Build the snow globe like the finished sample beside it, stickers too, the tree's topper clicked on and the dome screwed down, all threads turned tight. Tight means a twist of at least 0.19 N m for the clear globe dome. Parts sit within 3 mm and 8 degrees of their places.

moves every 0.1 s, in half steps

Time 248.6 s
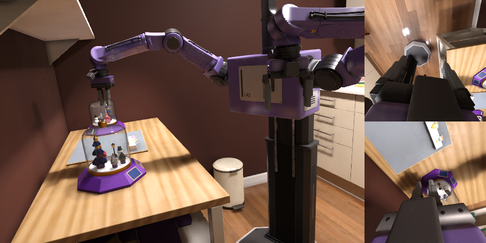C514 R402551550494600502599507492019e488486552 L566546427500600500400500510094e647504411

R495536536513514533500
R496540542517512538500
R500544546518508540500
R502542548520504540500
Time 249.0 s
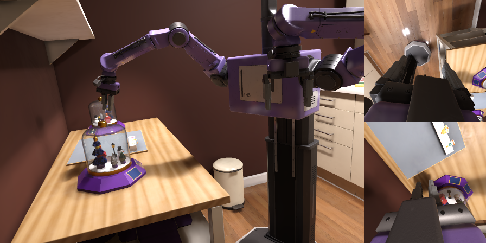C514 R401558557474596511595527487019e495482545 L566546427500600500400500510094e647504411

R504542549520500540500
R506540547520494540500
R508538543520490540500
R511536539521486538500
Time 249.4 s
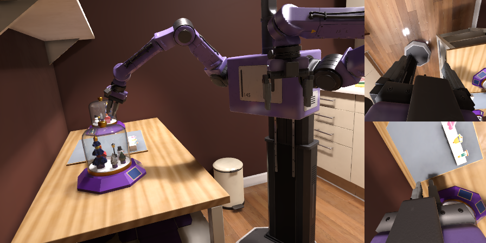C514 R402564564453586520587549494019e501480539 L566546427500600500400500510094e647504411

R513534535519484536500
R515532532517482536500
R519532530515480533500
R522530526513476531500
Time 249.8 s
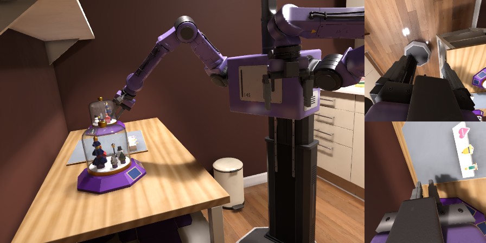C514 R405570569436573522576564509019e503477540 L566546427500600500400500510094e647504411

R526532520511474531500
R529532517507474531500
R533534513505472531500
R535534509501470528500
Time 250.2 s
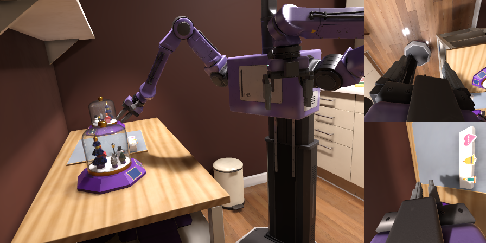C514 R410575572422560515562575523019e501474553 L566546427500600500400500510094e647504411

R542536506499470528500
R546536504495470528500
R550538505491470527500
R554538503486472527500
